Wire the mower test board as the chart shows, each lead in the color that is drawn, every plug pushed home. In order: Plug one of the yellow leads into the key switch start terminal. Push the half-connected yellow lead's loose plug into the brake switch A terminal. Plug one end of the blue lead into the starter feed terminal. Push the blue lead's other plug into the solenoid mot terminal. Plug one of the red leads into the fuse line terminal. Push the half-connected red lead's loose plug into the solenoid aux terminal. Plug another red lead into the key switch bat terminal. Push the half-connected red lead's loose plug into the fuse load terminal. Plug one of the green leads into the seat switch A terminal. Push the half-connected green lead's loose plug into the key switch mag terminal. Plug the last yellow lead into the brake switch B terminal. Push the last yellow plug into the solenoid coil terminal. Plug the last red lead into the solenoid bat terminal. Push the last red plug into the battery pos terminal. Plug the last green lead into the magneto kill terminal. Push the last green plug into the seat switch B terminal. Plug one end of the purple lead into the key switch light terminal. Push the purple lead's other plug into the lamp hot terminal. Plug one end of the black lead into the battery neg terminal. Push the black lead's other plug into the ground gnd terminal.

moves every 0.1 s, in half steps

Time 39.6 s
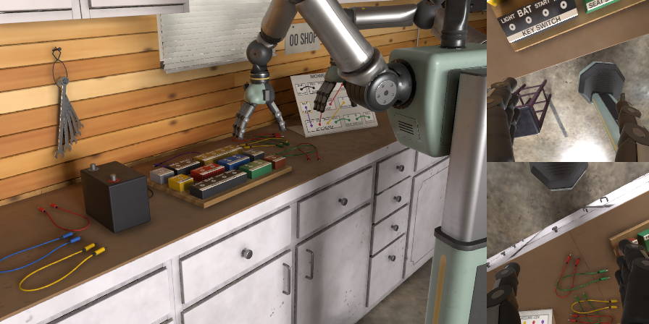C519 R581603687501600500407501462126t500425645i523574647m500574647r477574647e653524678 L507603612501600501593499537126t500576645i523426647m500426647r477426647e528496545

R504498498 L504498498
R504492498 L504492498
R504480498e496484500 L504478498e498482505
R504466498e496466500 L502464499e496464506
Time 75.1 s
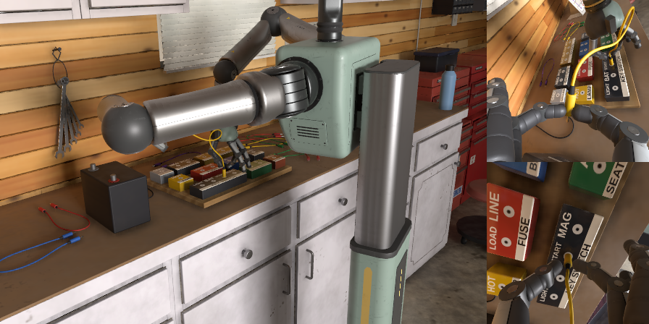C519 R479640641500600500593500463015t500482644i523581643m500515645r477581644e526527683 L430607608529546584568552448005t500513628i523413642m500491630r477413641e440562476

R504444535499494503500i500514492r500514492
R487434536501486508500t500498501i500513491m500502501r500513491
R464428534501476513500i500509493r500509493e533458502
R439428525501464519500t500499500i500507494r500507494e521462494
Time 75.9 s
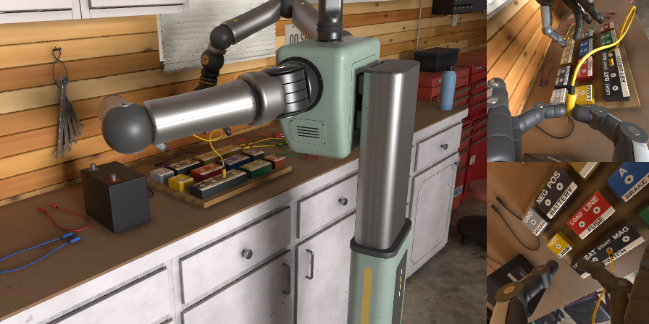C519 R455610650475597496596526513024t500478645i523600632m500520646r477600631e537512683 L430607608529546584568552448005t500513628i523413642m500491630r477413641e440562476

R421426461515438537500r500502498
R432430444520440537500
R440432427525440540500e491472471
R454442413527444539500e486472467
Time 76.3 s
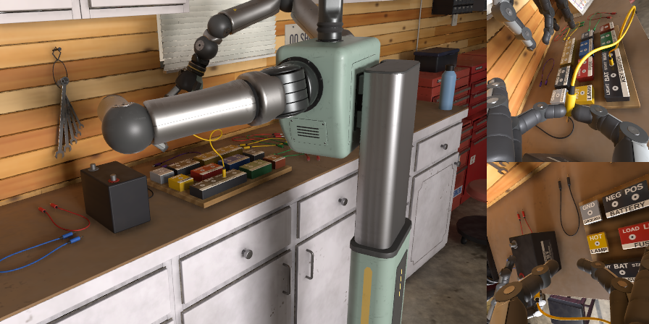C519 R438595638452587492569543558024t500478645i523600632m500520646r477602629e536506678 L430607608529546584568552448005t500513628i523413642m500491630r477413641e440562476

R464452407526448537500e480478467
R480472413523460530500
R490488428518474523500
R499504451511484515500
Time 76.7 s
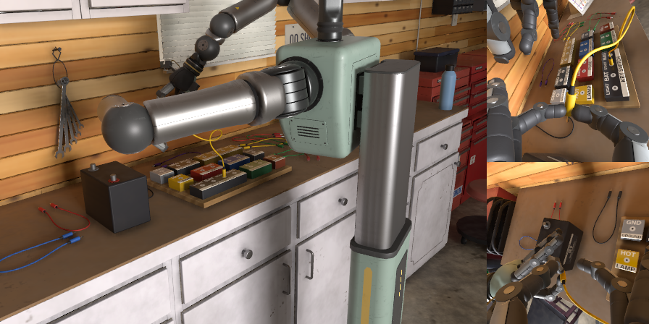C519 R432588621437577489539543581024t500478645i523600632m500520646r477602629e532502671 L430607608529546584568552448005t500513628i523413641m500491630r477413641e440562476

R504510472503492507500 Lt500493497m500514490
R506506489
hold
R504500500500500500500
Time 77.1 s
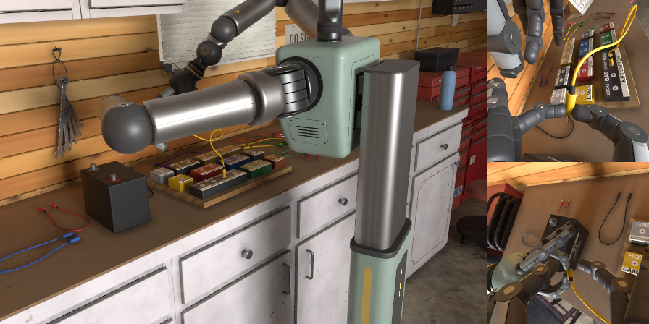C519 R432589615434574488533542584024t500478645i523600632m500520646r477602629e530502670 L430607608529546584568552448005t500513628i523413641m500491630r477413641e440562476

hold
hold
hold
R504504498499498503500
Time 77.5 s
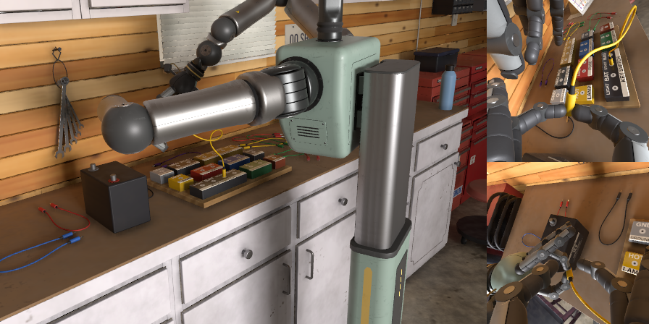C519 R432590615434574488533542585024t500478645i523600632m500520646r477602629e530502670 L430607608529546584568552448005t500513628i523413641m500491630r477413641e440562476

R507512495497498503500
R509524490496498506500
R509534485497498508500
R510538483497496508500
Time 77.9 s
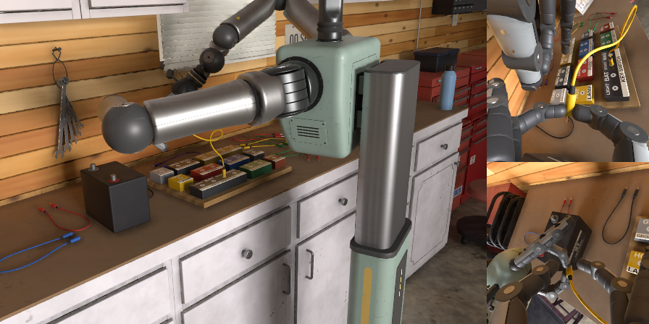C519 R433594613432572486530545584024t500478645i523600632m500520646r477602629e528506672 L430607608529546584568552448005t500513628i523413641m500491630r477413641e440562476

R511538480494496507500
R513532484e483522500
R512522487499500503500t500502500i500503497m500499500
R509512490m500497499
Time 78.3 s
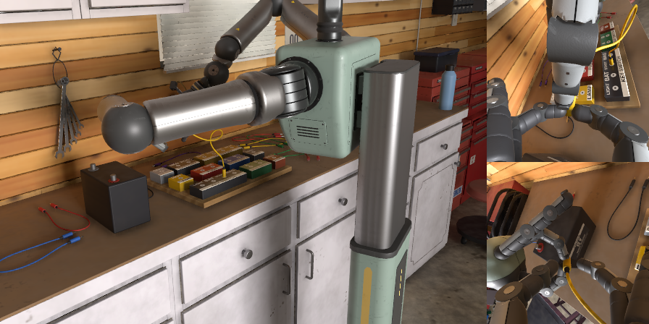C519 R434602609430569483527548583023t500478645i523600632m500520646r477602629e525510672 L430607608529546584568552448005t500513628i523413641m500491630r477413641e440562476

R508508493t500507498i500501499m500489497r500497503
Rt500501500i500503497m500499500r500501500
Rt500505498i500502498m500493498r500498501
Rt500500501i500504497m500502502r500501499
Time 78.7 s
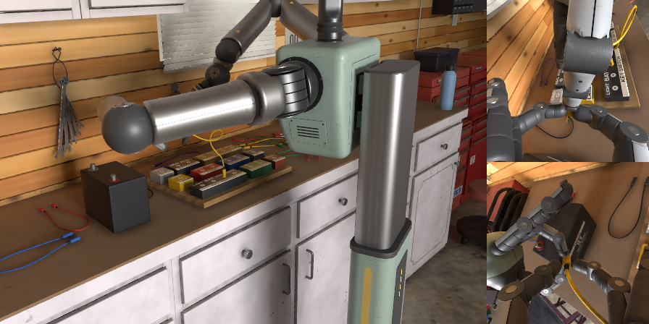C519 R435603608429569483527548583014t500482644i523599633m500514645r477601630e524511672 L430607608529546584568552448005t500513628i523413641m500491630r477413641e440562476

Rt500503501m500498501
Rm500499501
Rt500504500m500496500
Rt500505500m500496500
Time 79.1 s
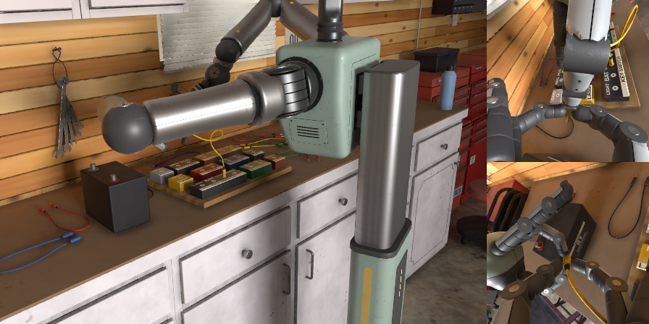C519 R435603608429569483527548583010t500484645i523602629m500512646r477601631e524511672 L430607608529546584568552448005t500514628i523413641m500491630r477413641e440562476

R503500501t500500499m500496500
Rt500508497i500498502m500488495r500501499
Rt500517492i500495504m500475486r500498502
Rt500525487i500494505m500467478r500495504
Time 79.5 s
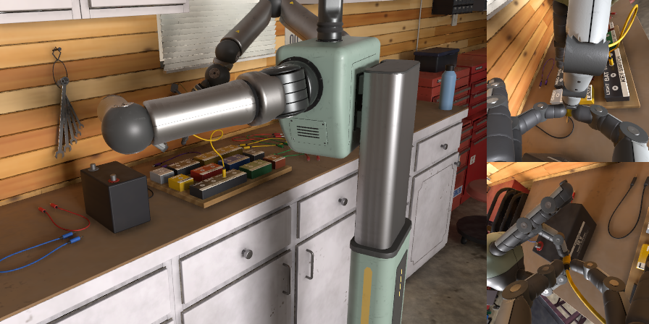C519 R435603608429569483527548583006t500486645i523601631m500510646r477600632e524511672 L430607608529546584568552448005t500514628i523413641m500491630r477413641e440562476

Ri500494505m500468479r500493506
R504498500i500494505m500467479r500493506
Ri500494505r500493505
Ri500493505
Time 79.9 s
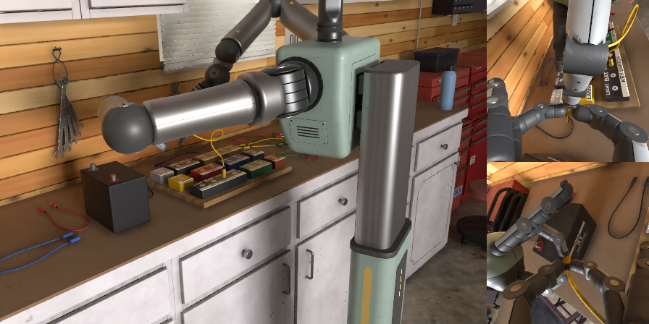C519 R435603608429569483527548583005t500487644i523593637m500510646r477590639e524511672 L430607608529546584568552448005t500514628i523413641m500491630r477413641e440562476

Lt500494497i500499499m500511492
Lt500498499i500499500m500504498
Ri500498501 L503498501t500501500m500499500
Ri500497501 Li500499499
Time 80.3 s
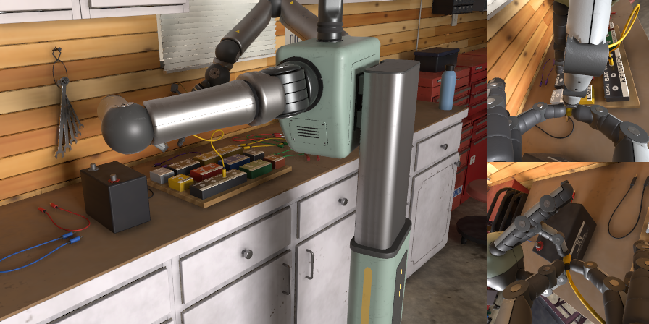C519 R435603608430569483527548583005t500487644i523588641m500510646r477586642e524511672 L430607608529546584568552448007t500514629i523414642m500490630r477413641e440562476

Lt500501500m500499500
Ri500496502r500503498 Lt500501500i500501501m500499500
Ri500494503 Lt500503500i500502502m500497500
Lt500507500i500495497m500493500r500495496
